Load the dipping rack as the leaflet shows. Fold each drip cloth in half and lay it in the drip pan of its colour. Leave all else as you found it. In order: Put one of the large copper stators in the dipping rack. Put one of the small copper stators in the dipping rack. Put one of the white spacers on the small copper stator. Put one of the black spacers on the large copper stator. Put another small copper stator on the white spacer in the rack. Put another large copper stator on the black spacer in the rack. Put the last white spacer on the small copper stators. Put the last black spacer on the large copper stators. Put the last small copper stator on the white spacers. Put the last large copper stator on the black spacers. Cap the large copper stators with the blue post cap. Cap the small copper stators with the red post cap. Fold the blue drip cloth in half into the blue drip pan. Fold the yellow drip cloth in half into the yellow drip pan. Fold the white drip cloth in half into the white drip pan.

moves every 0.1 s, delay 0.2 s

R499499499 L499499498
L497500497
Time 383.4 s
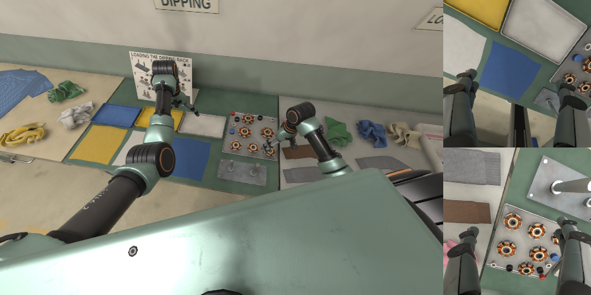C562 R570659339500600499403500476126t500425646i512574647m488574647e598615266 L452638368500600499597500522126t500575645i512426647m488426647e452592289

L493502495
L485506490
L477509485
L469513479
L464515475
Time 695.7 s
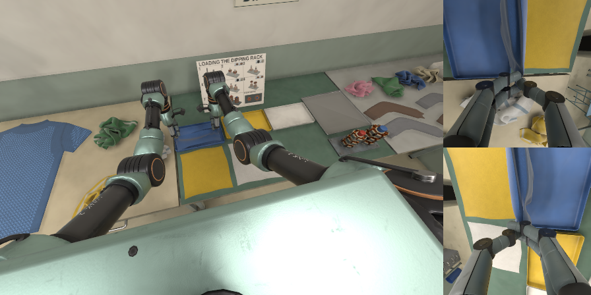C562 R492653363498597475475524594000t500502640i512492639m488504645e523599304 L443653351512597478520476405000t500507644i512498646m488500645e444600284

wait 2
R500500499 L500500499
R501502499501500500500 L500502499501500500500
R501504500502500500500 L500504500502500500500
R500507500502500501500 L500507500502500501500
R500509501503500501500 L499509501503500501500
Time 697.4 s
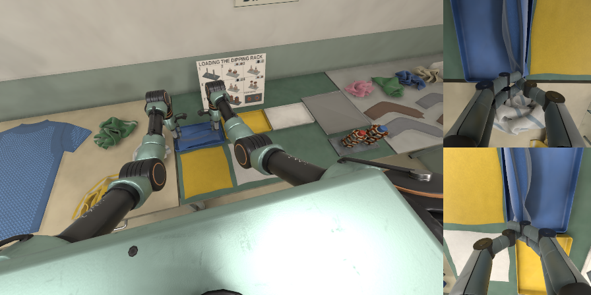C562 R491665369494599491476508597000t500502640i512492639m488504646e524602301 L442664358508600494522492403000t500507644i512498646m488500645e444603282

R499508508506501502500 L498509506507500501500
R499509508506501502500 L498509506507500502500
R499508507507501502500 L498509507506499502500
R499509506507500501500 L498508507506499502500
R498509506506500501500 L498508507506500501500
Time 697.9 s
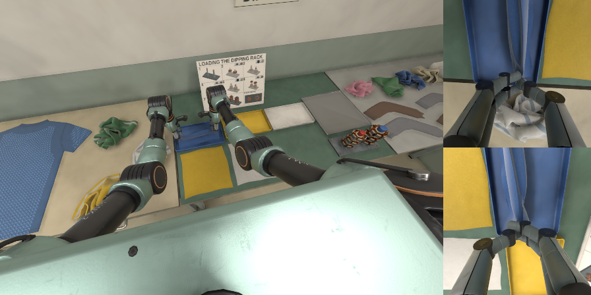C562 R490670374492600501476497597000t500502640i512492639m488504646e525603300 L441670363505600505523504403000t500507644i512499646m488500645e444605280

R498509506506500502500 L498509506507500501500
R498507507507501502500 L498508507507500502500
R498508507507501502500 L498508507507499502500
R498508507506500501500 L498507507506499502500
R499509506506500501500 L498508507506500501500
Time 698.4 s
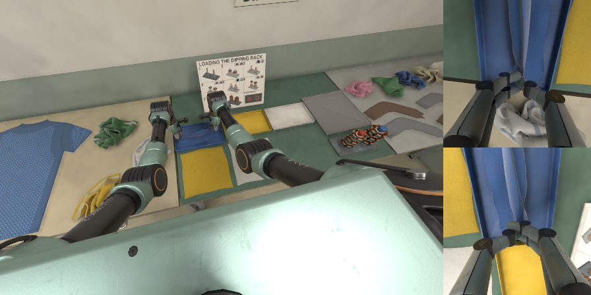C562 R488675378489599513477485596000t500502640i512492639m488504646e525605298 L440675367503599516523515404000t500507644i512499646m488500645e445606278

R499508506507500502500 L498509507507500501500
R498509506507501502500 L498509506507499502500
R498508506507501502500 L498508506506499502500
R498507506506500501500 L499507506506500501500
R499507505505500501500 L498506505506500501500
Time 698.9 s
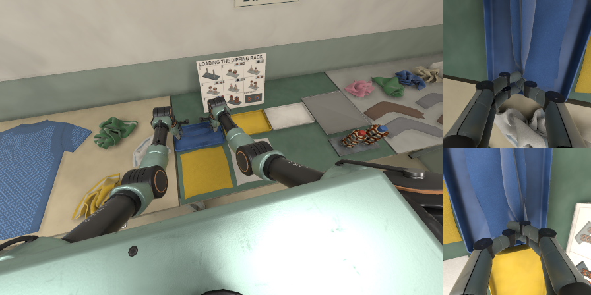C562 R487680383487596524479474594000t500502640i512492639m488504646e526606297 L439680372500596527524526406000t500507644i512499646m488500645e444607278

R500504504504500501500 L499505502504500501500
R501502502 L499502502
L500500501501500501500
hold
R500498499
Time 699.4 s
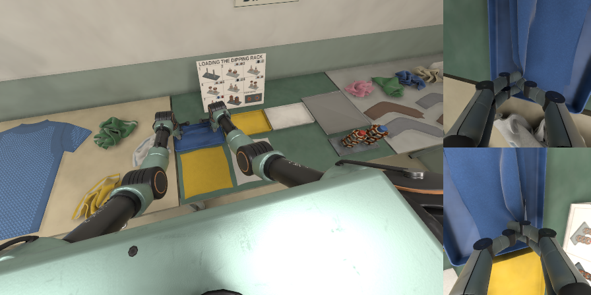C562 R487683385485594530479468592000t500502640i512492639m488504646e526606298 L438682374499594533523532408000t500507644i512499646m488500645e444607278

hold
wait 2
R501498500 Li500523486m500521487
R501498501501501500500t500510494i500501500m500486492 L500498500t500480487i500514491m500511492
R500498502502501500500t500490502i500517505m500504498 L500498502501499500500t500500497i500494498m500492499
R499498502502500501500t500475505i500529507m500517501 L499498504502499500500t500515501i500480501m500479502
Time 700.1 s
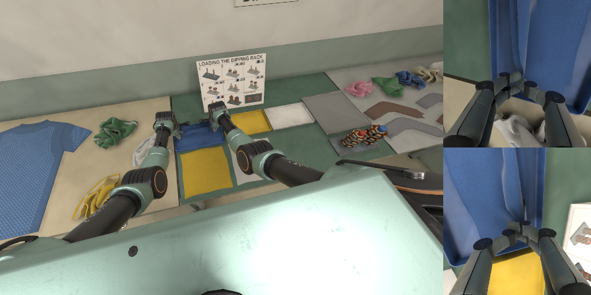C562 R487683386485594530479467592000t500502640i512493639m488504646e526605298 L438683375498594533523533408000t500507644i512498646m488500645e444607278

R499498503502500501500t500472506m500519501 L499498503503500500500t500518502i500479502m500477503
R500498503502500500500t500473506i500525507m500518502 L500497502503500501500t500518503i500481502m500480503
R500498502502500500500t500487503m500508501 L500497501t500508501i500492501m500491501
R500497501t500498500m500502500 L500497501t500501500i500498500m500498500
R500497500
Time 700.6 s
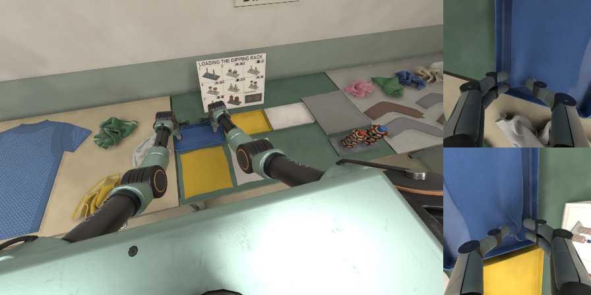C562 R486683388485593533480464591031t500474646i512521646m488524647e526605299 L438682377497593536524536410032t500525646i512476647m488476647e444607278

L500498500
R501497499t500501500 L500497500
R501496499 L500496499
R501494499499500500500 L500494498499500499500
R500492498498500500500t500498500i500503500m500502500 L501492498498500499500t500502500i500498500m500498500
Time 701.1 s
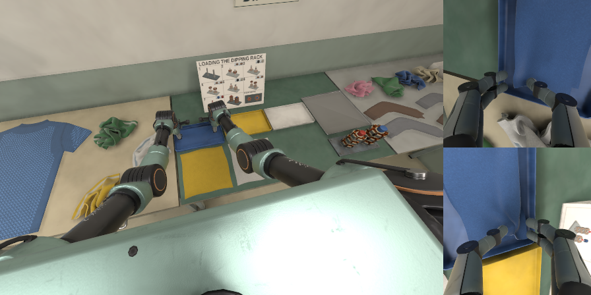C562 R486682389485593534480464591030t500476645i512522647m488523647e526605299 L437681377497593536524536410031t500524645i512477647m488477647e444606278

R501488497497500499500 L500487498497501499500
R501486497496500499500t500496500i500504500m500504500 L501484497496501499500t500504500i500496500m500496500
R501483496494499499500t500496500i500504500m500504500 L500482496494500499500t500504500
R501482494493499498500t500496500i500504500m500504500 L501482495494500499500i500497500m500497500
R501484493494500498500t500495500i500505500m500504500 L502485494494500499500t500505500i500496500m500495500
